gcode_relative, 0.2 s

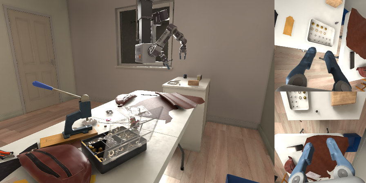R 381 -200 324, 0 0 -100, 86 -50 0, 28. L 381 126 188, 14 -63 -77, -68 -62 39, 18. Base. Camera -602 -1771 363, 27 94 -23, 96 -28 -1

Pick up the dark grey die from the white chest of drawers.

T1 G91 G1 X7.6 Y6.5 Z-24.4
T2 G91 G1 X0.8 Y-3.6 Z-1.4 A-2.6 B0.3 C3.2 S30.3
